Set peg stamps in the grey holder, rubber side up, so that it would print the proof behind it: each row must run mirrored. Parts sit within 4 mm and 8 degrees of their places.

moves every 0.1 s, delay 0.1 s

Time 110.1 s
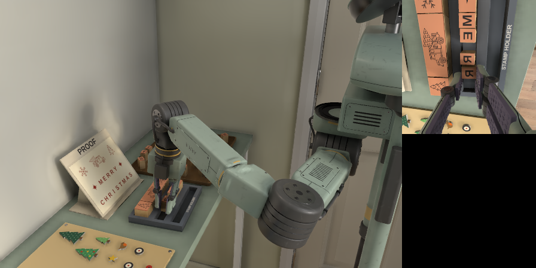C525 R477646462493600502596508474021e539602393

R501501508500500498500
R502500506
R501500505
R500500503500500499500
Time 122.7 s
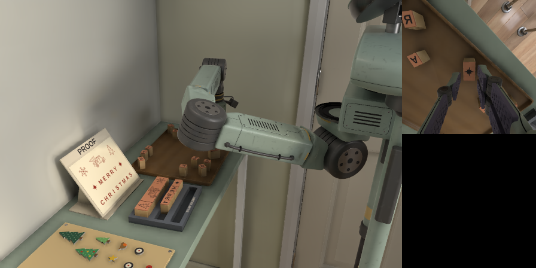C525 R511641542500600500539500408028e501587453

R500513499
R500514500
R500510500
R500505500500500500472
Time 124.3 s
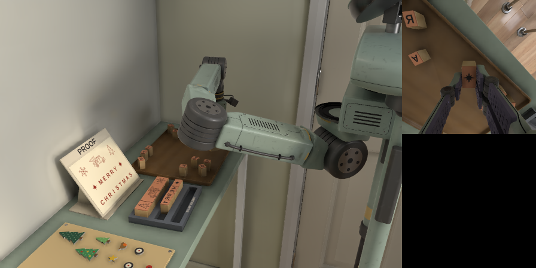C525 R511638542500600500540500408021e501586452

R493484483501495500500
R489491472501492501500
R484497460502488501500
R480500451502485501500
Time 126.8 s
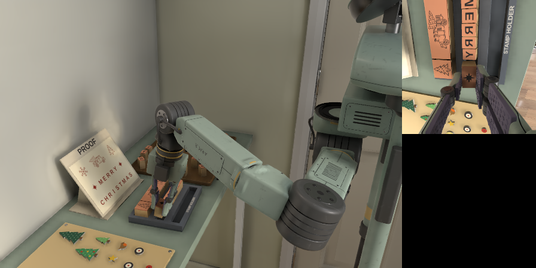C525 R476642455483598505595517474021e548600389

R501506503
R502505501
R503503500500500499500
R501503500499500496500
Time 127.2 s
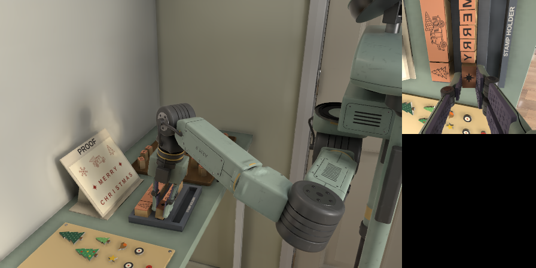C525 R476644456483598505595517474021e548601388

R498505501498500493500
R497507501497500490500
R497506500497500491500
R498504500498500493500
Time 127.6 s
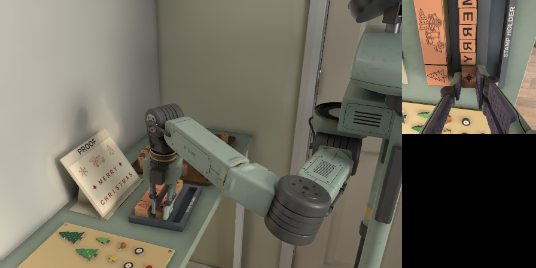C525 R476646456493600502596507474021e543600391

R499502500499500496500
hold
hold
R500500500500500500510
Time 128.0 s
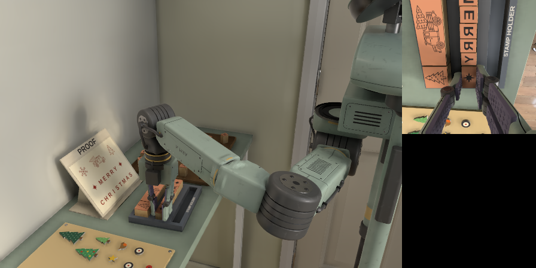C525 R475647456500600500596500474021e539599393

R500500500500500500507
hold
hold
R500497500
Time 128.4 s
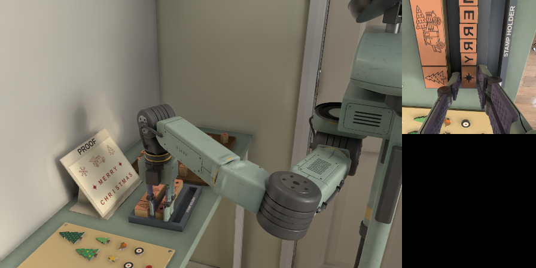C525 R475647456500600500596500474028e539599393

R500492500
R500486501
R501481502500501500500e500485503
R503479508500503500500e502473505
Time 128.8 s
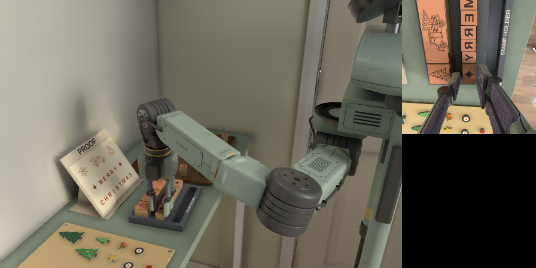C525 R475643457500600500596500473028e539597394

R507481516500507500500e499475507
R513487527500511500500
R518494539500516500500
R522498549500520500500
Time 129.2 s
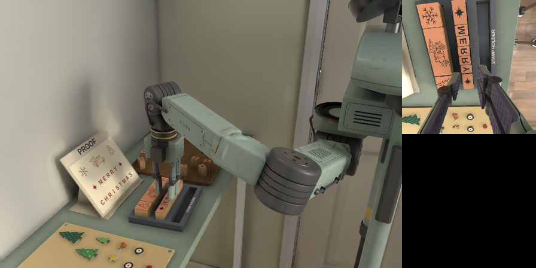C525 R479636463500600500593500464028e538588396

R526500556500523499500
R527500558500524499500
R528500559500525500500
R526500556501523500500
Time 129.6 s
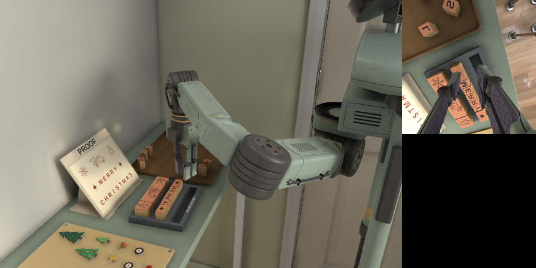C525 R491635490500600499573500432028e527587406

R524501551501521500500
R518504540501517499500
R514509530501513499500
R508512518500507500500
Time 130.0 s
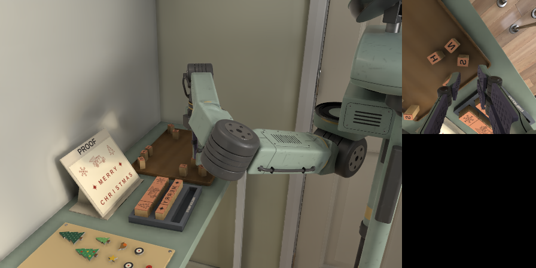C525 R501637510500600500550500413028e515586420

R504512508500503500500
R501508503501501500500
hold
hold
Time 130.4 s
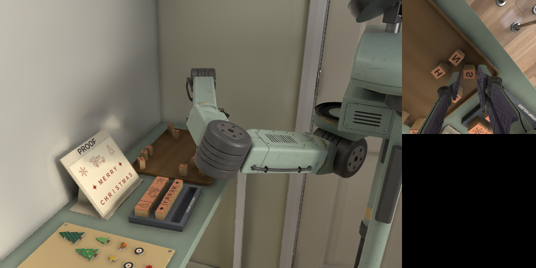C525 R502641514500600500546500411028e512588424

hold
R500505499
R500510499
R500514499
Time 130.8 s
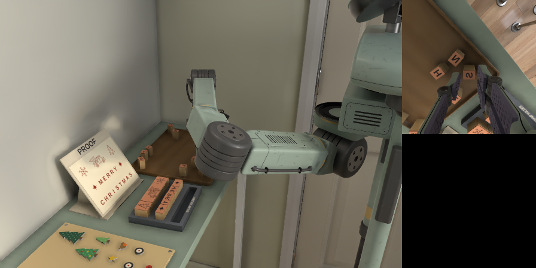C525 R502642514500600500546500411028e512588424

R500514500
R500510500
R500505500500500500472
hold
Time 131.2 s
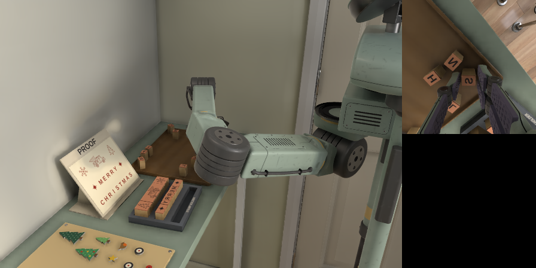C525 R502647513500600500546500411028e511591424

hold
hold
hold
hold
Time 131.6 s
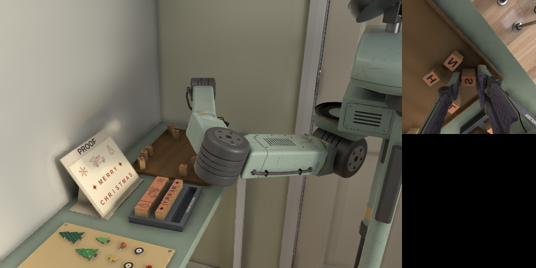C525 R502648513500600500546500411024e511591424

hold
hold
hold
hold
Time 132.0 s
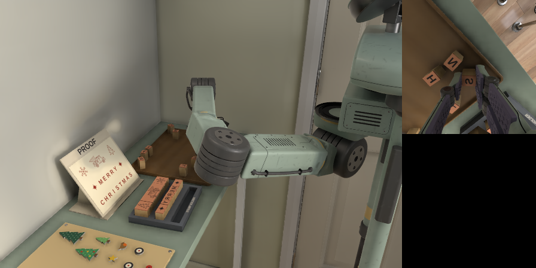C525 R502647513500600500546500411021e511591424

R500499500
R500495500
R500489500
R500482500
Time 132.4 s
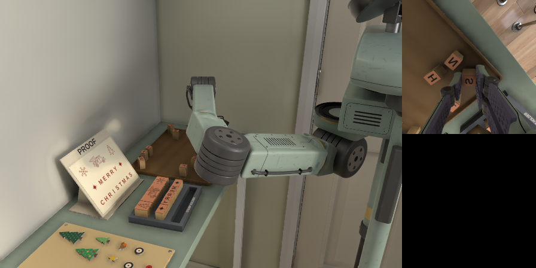C525 R502646513500600500546500411021e511591424

R500477500
R499476498
R499477494500498500500
R496484485501494500500
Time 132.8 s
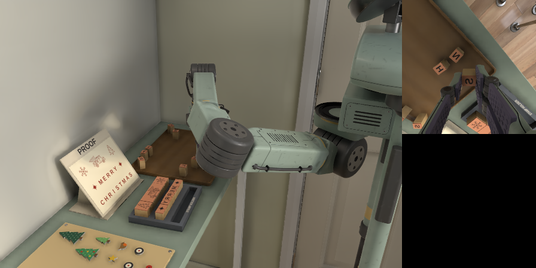C525 R502636513500600500546500411021e513587424

R493491474502490501500
R490496461503485502500
R488499451503480503500
R485500443503477503500
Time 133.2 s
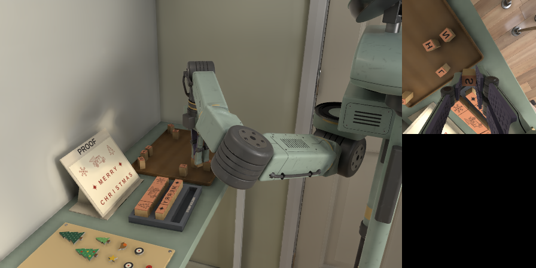C525 R498632499497600504562505421021e520586413

R484500441503476503500
R484500437503475504500e550508462
R485500438502476504500e549505469
R486500446501478504500
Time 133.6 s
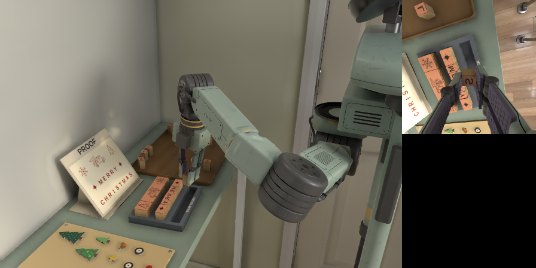C525 R492632473490599507585512449021e540591395

R488501455500481504500
R491505468500487503500
R494511478500491502500
R497516489
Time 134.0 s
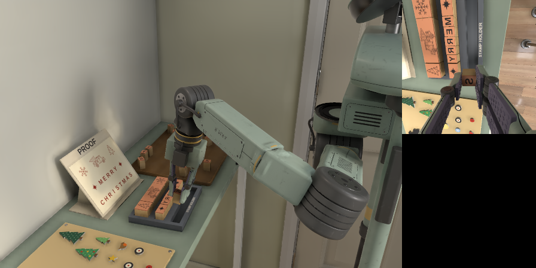C525 R487634455484599505594517472021e555593387

R499519496500499500500
R499517500
R500513500
hold
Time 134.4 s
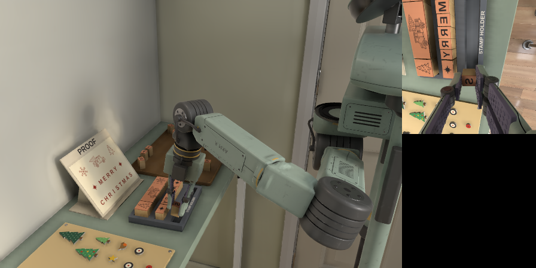C525 R486641453484599505595517474021e557597385

hold
R500500501
hold
hold
R500503500
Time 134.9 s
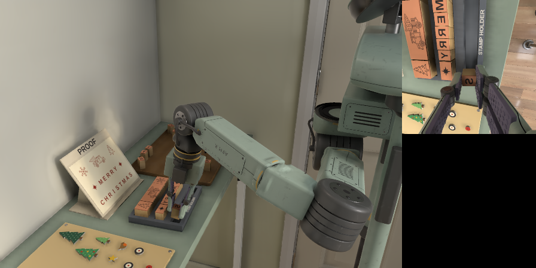C525 R486642453483599505595517474021e557598385

R500505500
R501504500
R502503499
R500504499499500496500
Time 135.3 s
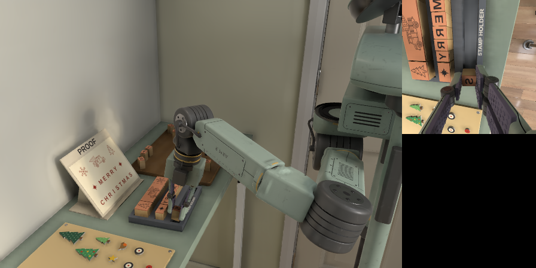C525 R487644453483599505595517474021e557599385

R498506499498500493500
R496507499497500491500
R496506498497500491500
R497503499498500493500
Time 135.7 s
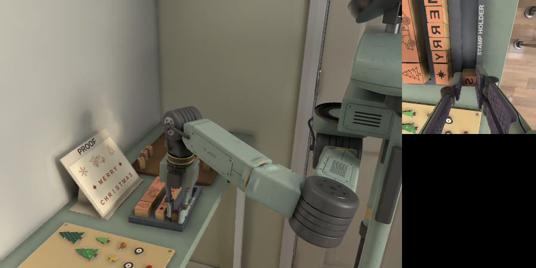C525 R486647453494600502596506474021e553598387

R498501499499500496500
hold
R500500500
hold
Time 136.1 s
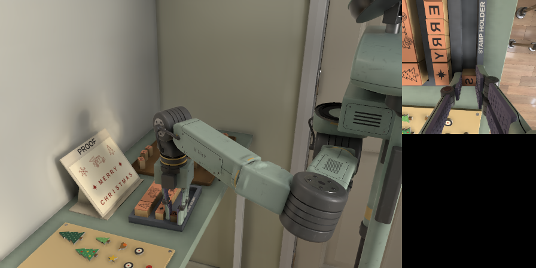C525 R485647452500600500596500474021e549596389

hold
R500500500500500500510
R500500500500500500507
hold
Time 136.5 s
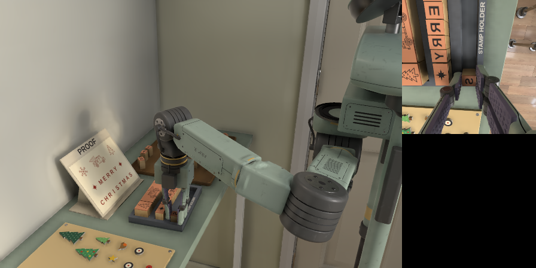C525 R485647452500600500596500474023e549596389

hold
hold
R500495500
R500489500
R500483501500499500500
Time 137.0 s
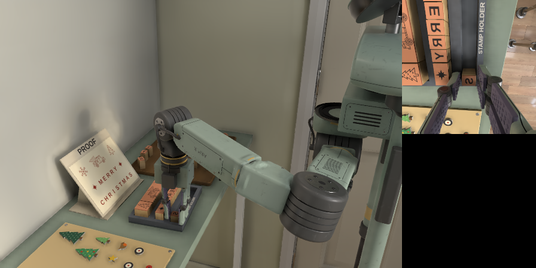C525 R485646452500600500596500474028e549596389

R500480504
R502480512500497500500
R504483521500494499500
R506489535500491499500
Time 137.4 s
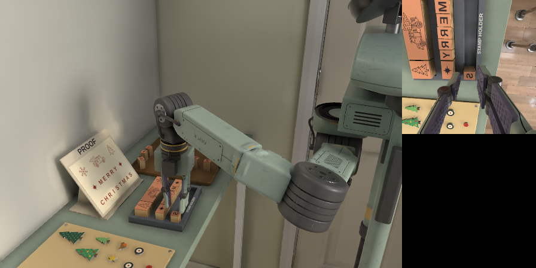C525 R485638455500600500597500476028e548592390

R507496545500488500500
R509500555500485500500
R511501561500483500500
R511500563500483500500
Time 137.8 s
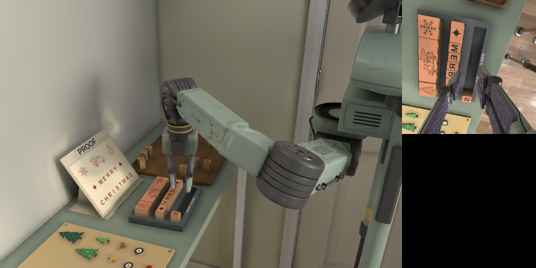C525 R489635474500600500600500494028e537585399

R511499565501483500500e462490539
R511500563501483500500e461499542
R511501563501483500500e464498547
R511500564500482500500e464504551
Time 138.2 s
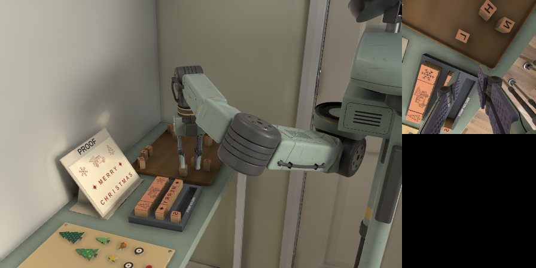C525 R494635502500600500598500519028e521579416

R511500563500483500500e469502554
R510500563501483501500e474501556
R510499563501483501500e477505558
R511500564501483500500e483502560
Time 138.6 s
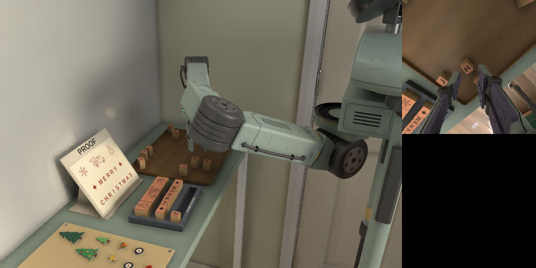C525 R498635530500600499590500544028e507579440

R510501562501483500500e491496559
R509500556501484501500e496496553
R508501548501487501500
R505507536501490501500
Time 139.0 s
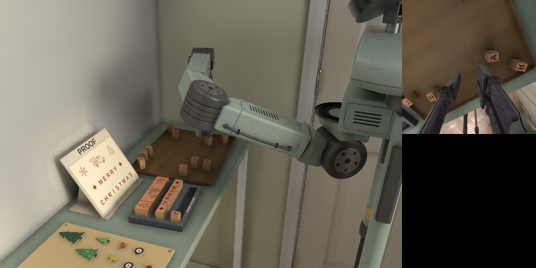C525 R503635556500600499576500565028e502579467

R503511524501493500500
R501512514501496500500
R500510505
R500506500
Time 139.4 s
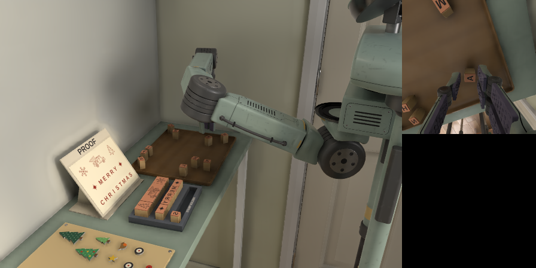C525 R505639568500600499568500573028e502580478

hold
hold
hold
R499504501
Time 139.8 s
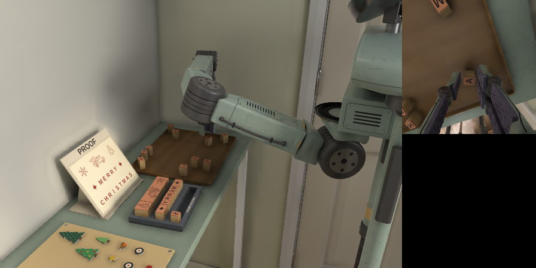C525 R505641568500600500568500573028e502581478

R499510501
R500514500
R501514500
R500509500
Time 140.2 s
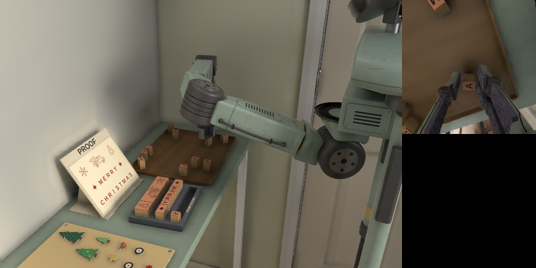C525 R505646569500600500568500573028e501583478

R500504500500501500472
hold
R500501500500500500500
hold
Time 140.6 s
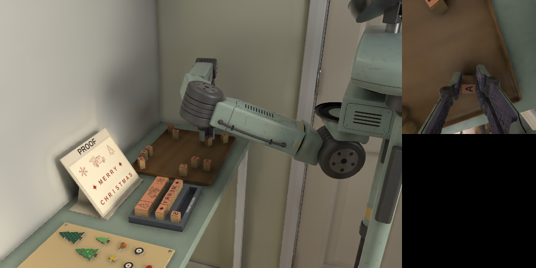C525 R505647569500600500569500573022e501584478

hold
hold
R499499500
R500495500
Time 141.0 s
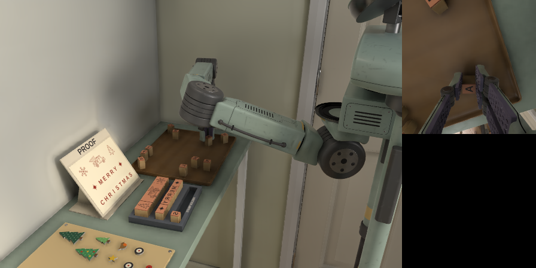C525 R505647569500600500568500573021e501584478

R500489500
R500481500
R500476499
R500475496500501500500
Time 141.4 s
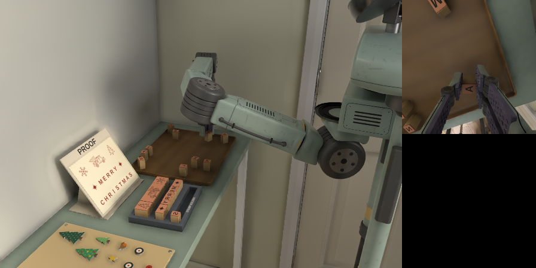C525 R505643569500600500568500573021e502582478

R499477492500502500500
R497484482499505501500
R495492471498509501500
R493497456498513501500
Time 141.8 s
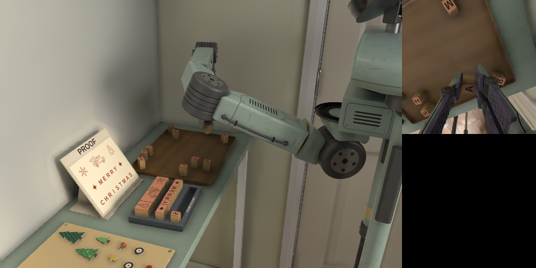C525 R504633563499600500573501569021e503577474

R492499446498515501500
R491500440498517502500
R490501436498519502500
R490501436498519502500
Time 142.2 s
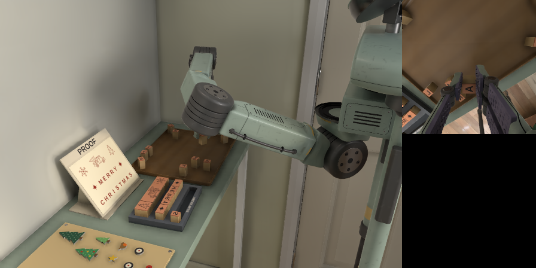C525 R501632539495600498587505550021e504577453

R490500434498519503500
R490500435498518503500
R490500435498518502500e527521442
R490500436499519502500
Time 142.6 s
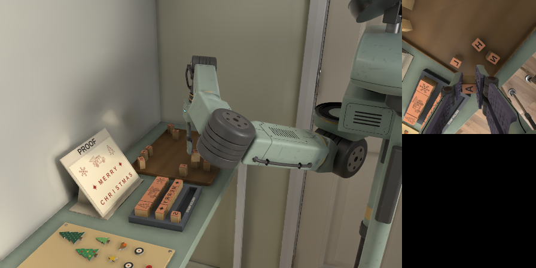C525 R496632510490600498597510523021e513582425

R489501434499519503500e543514445
R490501436499518503500e550506450
R490500436499518503500
R491500445500516502500
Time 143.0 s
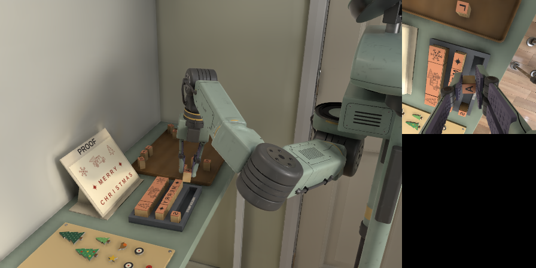C525 R492632482486599501599514495021e531590401

R492501453500514502500
R494505464499511502500
R497510477499507501500
R498516488
